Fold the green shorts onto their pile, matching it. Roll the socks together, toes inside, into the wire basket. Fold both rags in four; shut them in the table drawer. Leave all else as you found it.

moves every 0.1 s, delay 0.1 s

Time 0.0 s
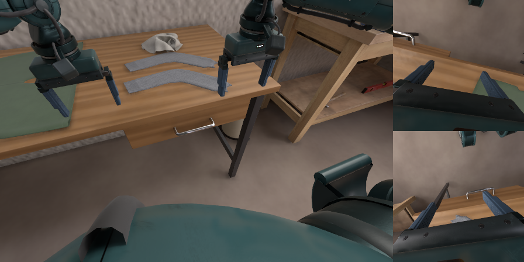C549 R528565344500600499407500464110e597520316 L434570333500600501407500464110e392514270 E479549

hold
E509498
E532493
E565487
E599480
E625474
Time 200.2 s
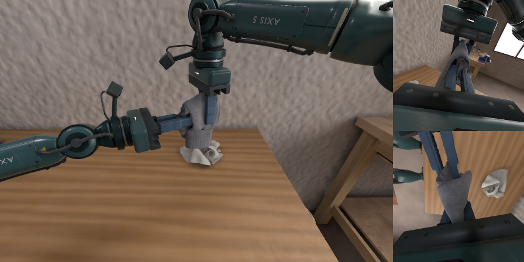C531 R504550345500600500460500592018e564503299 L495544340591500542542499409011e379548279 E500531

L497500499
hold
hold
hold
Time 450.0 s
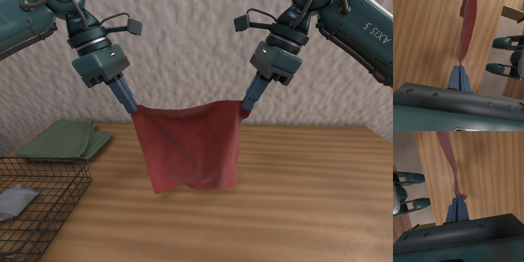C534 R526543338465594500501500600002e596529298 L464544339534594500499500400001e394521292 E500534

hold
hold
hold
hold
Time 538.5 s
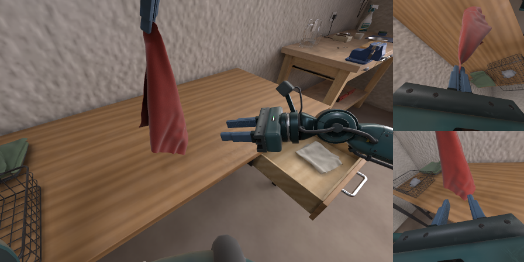C540 R516570335415536537540500592043e621552266 L474515353466586537457521412002e429482294 E509540

L500499501499514510500
L501499501498513510500e503497496
L501499501499513510500
L501500500499513509500
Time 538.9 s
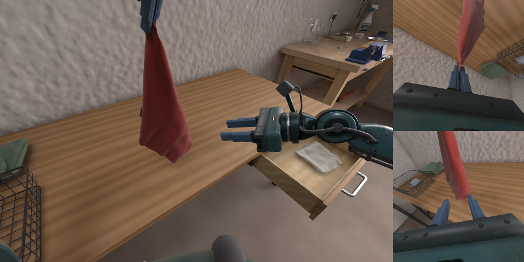C540 R516569335415536537540500592043e621552266 L474515353462582543438511423002e430481294 E509540

L500500500499511508500
L500500500499508506500
L501500500499505503500
hold
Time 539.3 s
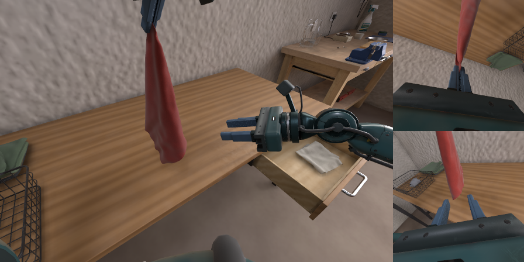C540 R516569335415536537540500592043e621552266 L474514353459578548426502433002e430480293 E509540

hold
hold
hold
hold
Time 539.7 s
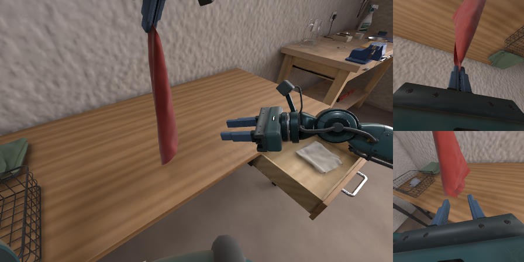C540 R516569335415536537540500592043e621552266 L474514353460578548424502435002e429480293 E509540

hold
hold
hold
hold
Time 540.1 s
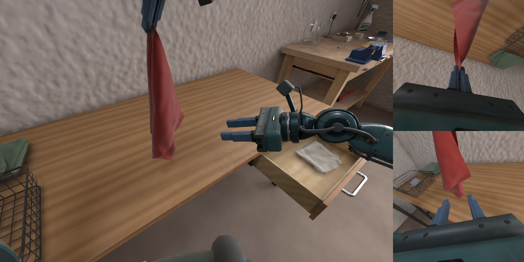C540 R516569335415536537540500592043e621552266 L474514353460578548424502435002e429480293 E509540

hold
hold
hold
hold
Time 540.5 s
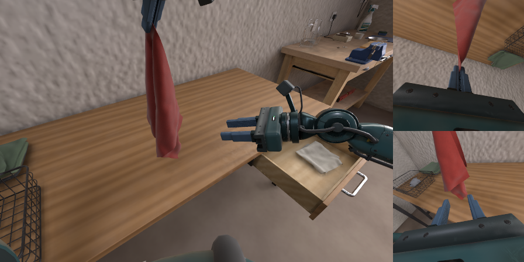C540 R516569335415536537540500592043e621552266 L474514353460578548424502435002e429480293 E509540

hold
hold
hold
hold
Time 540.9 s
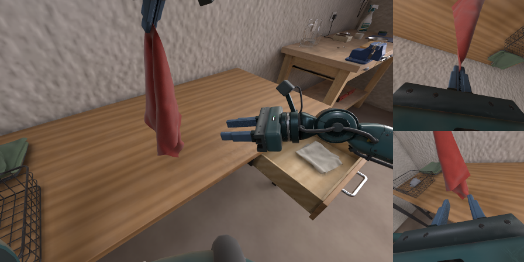C540 R516569335415536537540500592043e621552266 L474514353460578548424502435002e429480293 E509540

hold
hold
hold
hold
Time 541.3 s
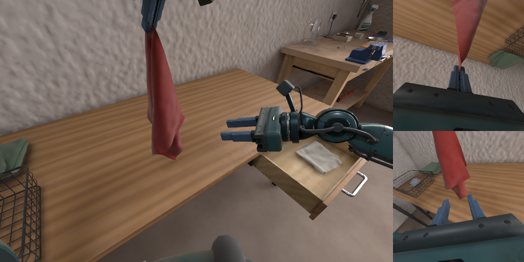C540 R516569335415536537540500592043e621552266 L474514353460578548424502435002e429480293 E509540

hold
hold
hold
hold
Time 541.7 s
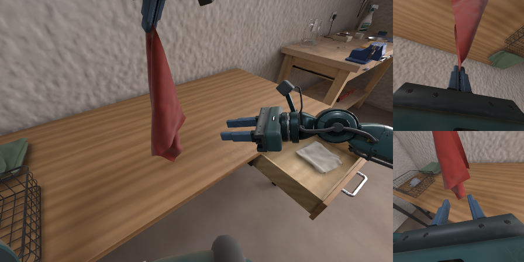C540 R516569335415536537540500592043e621552266 L474514353460578548424502435002e429480293 E509540

hold
hold
hold
hold
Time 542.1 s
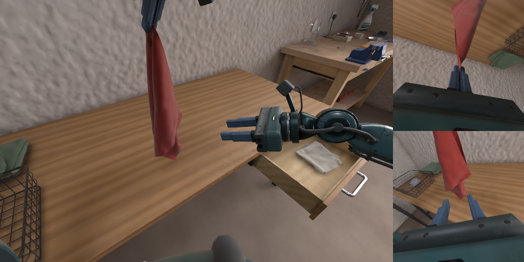C540 R516569335415536537540500592043e621552266 L474514353460578548424502435002e429480293 E509540

hold
hold
hold
hold
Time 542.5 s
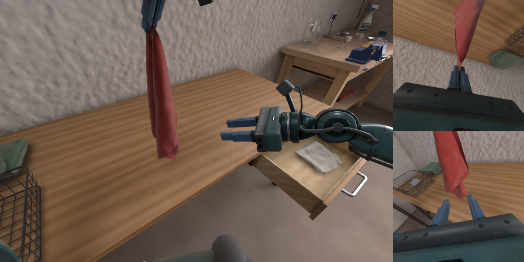C540 R516569335415536537540500592043e621552266 L474514353460578548424502435002e429480293 E509540

hold
hold
hold
hold
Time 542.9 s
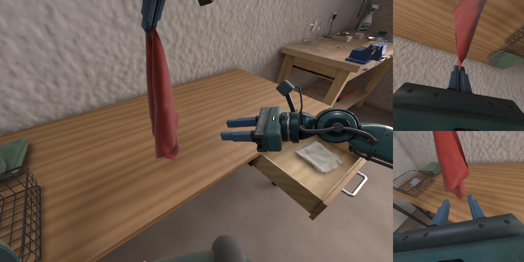C540 R516569335415536537540500592043e621552266 L474514353460578548424502435002e429480293 E509540

hold
hold
hold
hold
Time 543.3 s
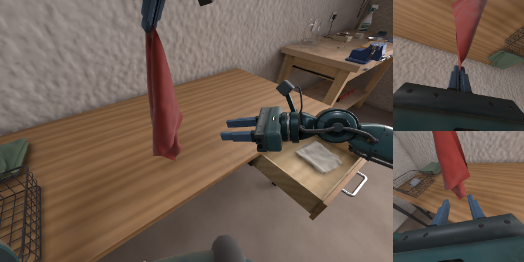C540 R516569335415536537540500592043e621552266 L474514353460578548424502435002e429480293 E509540

hold
hold
hold
hold
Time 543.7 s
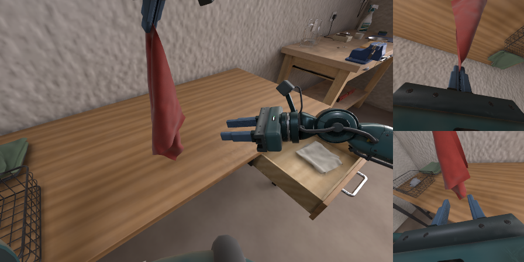C540 R516569335415536537540500592043e621552266 L474514353460578548424502435002e429480293 E509540

hold
hold
hold
hold
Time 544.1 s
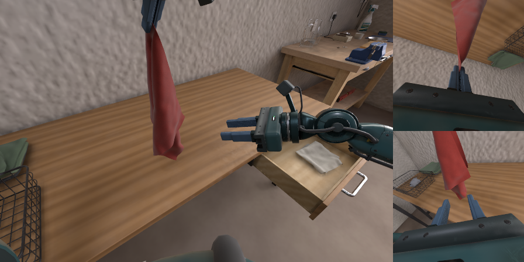C540 R516569335415536537540500592043e621552266 L474514353460578548424502435002e429480293 E509540

hold
hold
hold
hold
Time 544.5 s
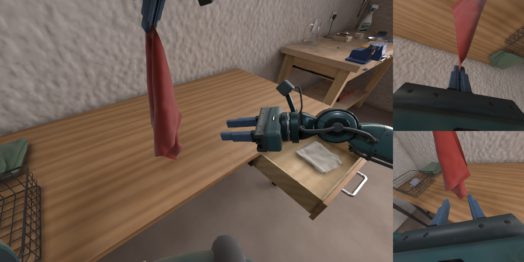C540 R516569335415536537540500592043e621552266 L474514353460578548424502435002e429480293 E509540

hold
hold
hold
hold
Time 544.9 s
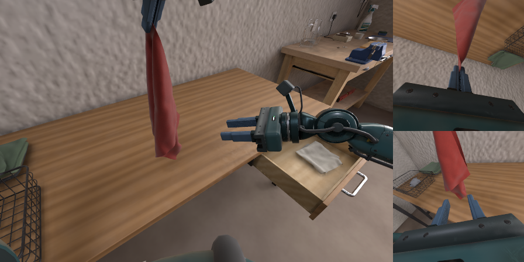C540 R516569335415536537540500592043e621552266 L474514353460578548424502435002e429480293 E509540

hold
hold
hold
hold
